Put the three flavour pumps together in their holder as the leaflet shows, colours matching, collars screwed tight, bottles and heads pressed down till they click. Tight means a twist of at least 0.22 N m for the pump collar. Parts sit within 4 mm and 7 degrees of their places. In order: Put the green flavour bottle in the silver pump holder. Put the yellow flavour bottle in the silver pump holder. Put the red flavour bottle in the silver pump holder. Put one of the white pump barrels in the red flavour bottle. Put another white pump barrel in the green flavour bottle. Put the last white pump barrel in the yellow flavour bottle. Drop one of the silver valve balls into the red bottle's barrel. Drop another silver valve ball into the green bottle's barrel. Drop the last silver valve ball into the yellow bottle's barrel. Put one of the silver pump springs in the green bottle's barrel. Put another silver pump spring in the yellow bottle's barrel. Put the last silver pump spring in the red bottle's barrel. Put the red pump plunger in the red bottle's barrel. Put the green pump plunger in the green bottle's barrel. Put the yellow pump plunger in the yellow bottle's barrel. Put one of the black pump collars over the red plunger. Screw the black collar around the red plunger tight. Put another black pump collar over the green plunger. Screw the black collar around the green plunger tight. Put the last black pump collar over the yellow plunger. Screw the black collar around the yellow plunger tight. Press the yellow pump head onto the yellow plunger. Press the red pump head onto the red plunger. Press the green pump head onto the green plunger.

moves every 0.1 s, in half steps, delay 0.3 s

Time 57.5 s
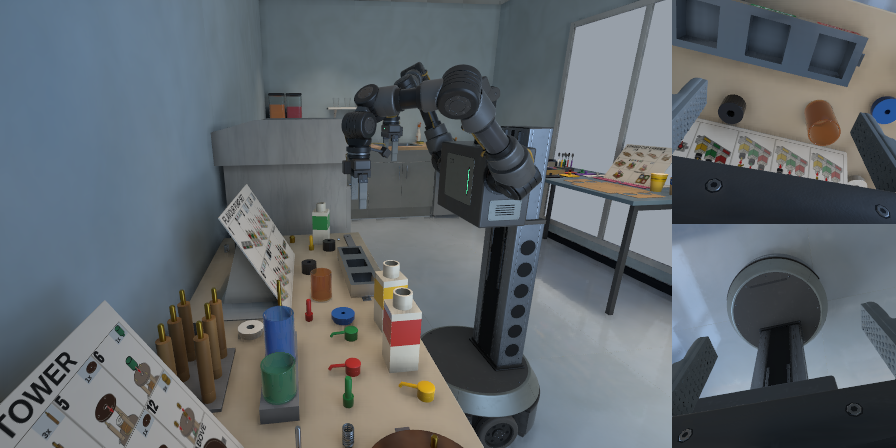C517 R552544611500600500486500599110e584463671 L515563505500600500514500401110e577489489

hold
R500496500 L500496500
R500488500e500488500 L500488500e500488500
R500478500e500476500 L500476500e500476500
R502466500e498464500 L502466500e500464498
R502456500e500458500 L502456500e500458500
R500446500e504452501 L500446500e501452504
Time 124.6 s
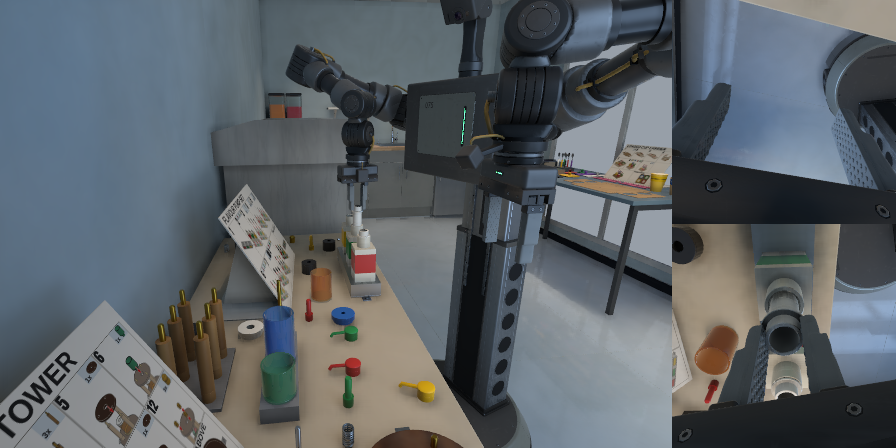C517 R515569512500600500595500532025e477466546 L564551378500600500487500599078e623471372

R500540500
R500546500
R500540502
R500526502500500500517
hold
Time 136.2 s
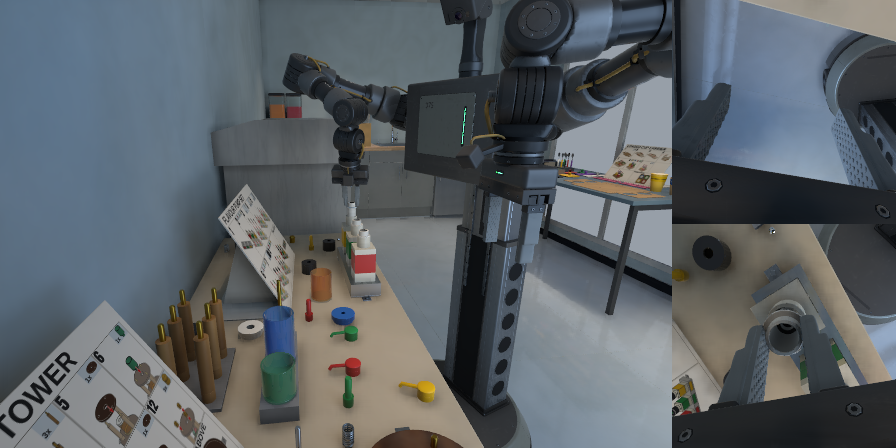C517 R512574539505596526598500480025e471474555 L564551378500600500487500599078e623471372

hold
hold
R500496500
R500480500
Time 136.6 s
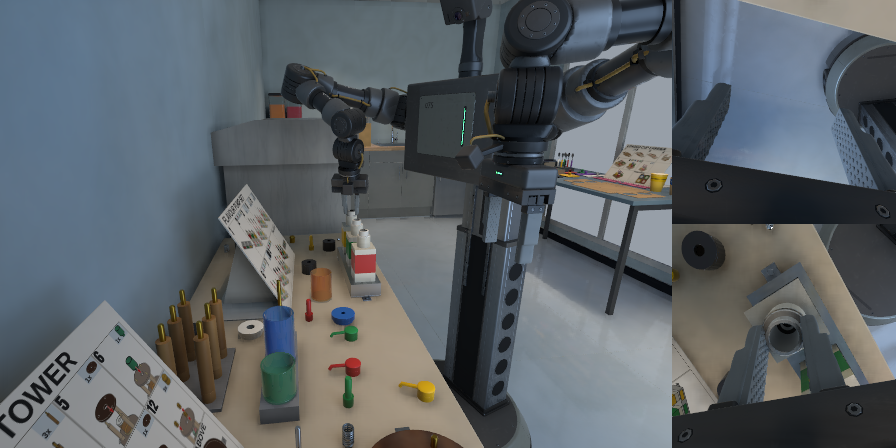C517 R512579539505597525598500480039e470478554 L564551378500600500487500599078e623471372

R498464502500502502487e509458509
R483460504500506502500
R463470507498514500500
R427486514498526500500
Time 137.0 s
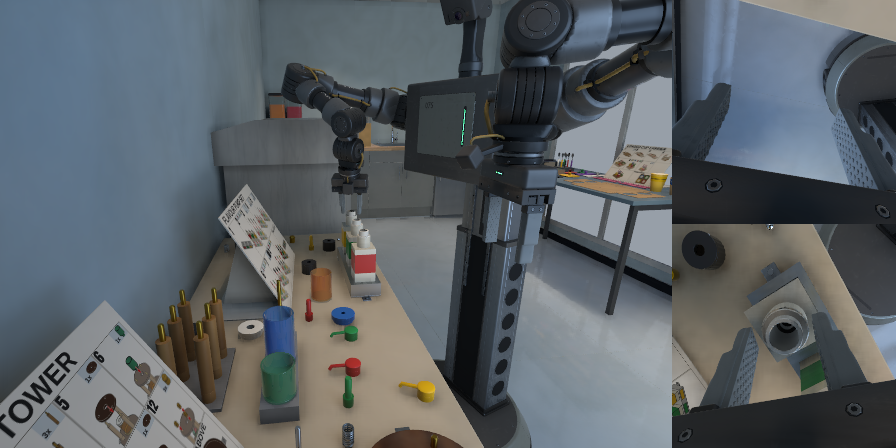C517 R512577539505597525598500480042e471474555 L564551377500600500487500599078e623471372

R398498524496534501500
R386506533496540501500
R386508539495542503500e496510600
R387510543495542503500e502512589
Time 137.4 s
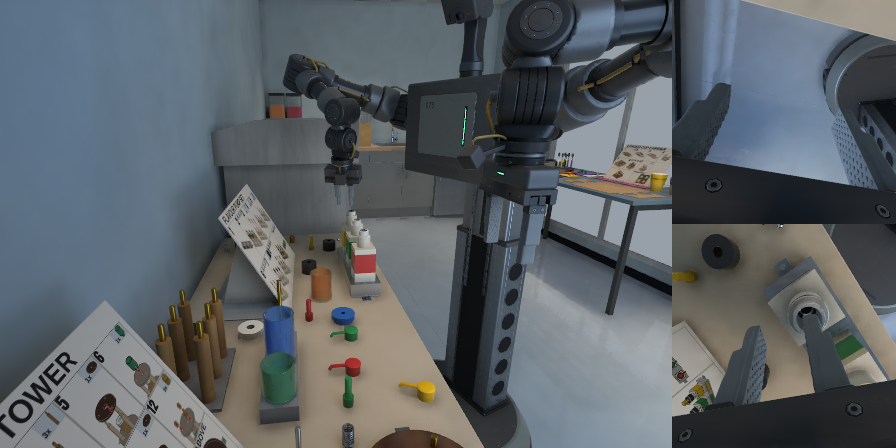C517 R501572540508597523594500467029e470471571 L564551377500600500487500599078e623471372

R389510545495542505500e504516577
R392512552495542505500e506516572
R393512558497542506500
R401512563497542506500
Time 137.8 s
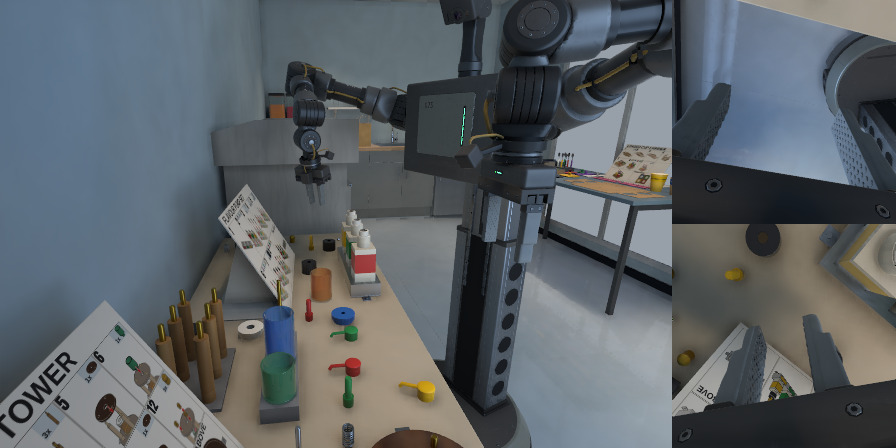C517 R478574548513598517581500441029e469474590 L564551378500600500487500599078e623471372

R409514562497540506500
R428530555497532506500e501540538
R445550545499524504500e496554528
R457582536499518504500e491570509
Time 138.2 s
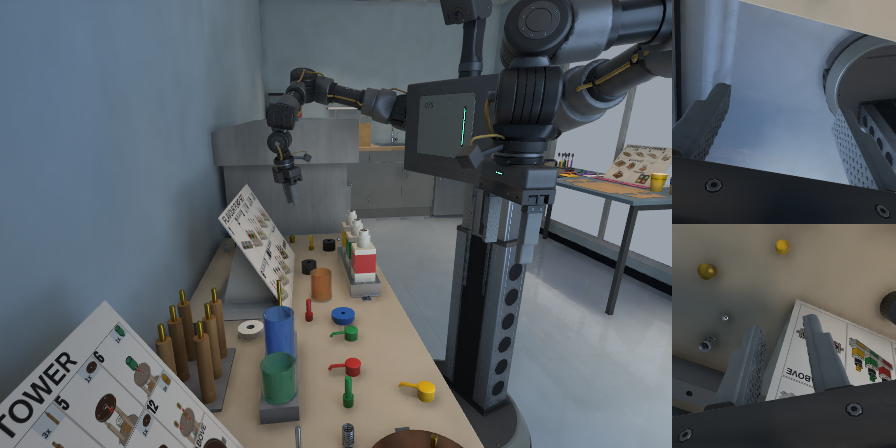C517 R457576560514598510559500419029e471478602 L564551378500600500487500599078e623471372

R461606533499516504500e491582505
R467612532500514502500e492590503
R472604528500514502500e496586497
R479576519499510504500
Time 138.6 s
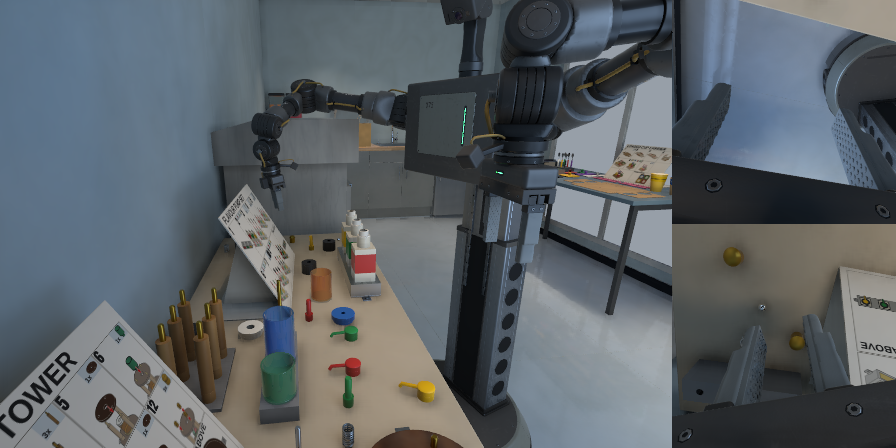C517 R445588570514599507545500410029e469491606 L564551378500600500487500599078e623471372

R500500502500500500500 L502500502
hold
L498496502
hold
